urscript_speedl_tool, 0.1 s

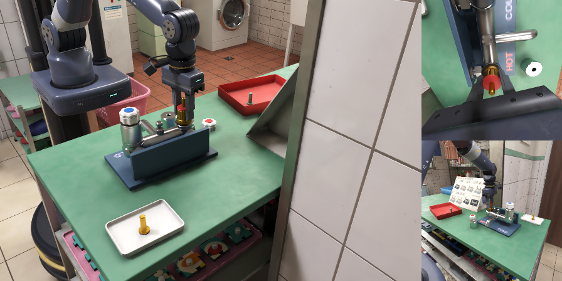R -68 434 822, 0 100 0, -72 0 69, 35. Base. Camera 552, 0 54 84, 100 -1 0

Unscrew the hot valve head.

speedl(in_tool([-0.001, 0.000, 0.000, -0.05, 0.08, -1.98]), a=5)
rq_move(255)
set_base([0.000, 0.000, 0.00])
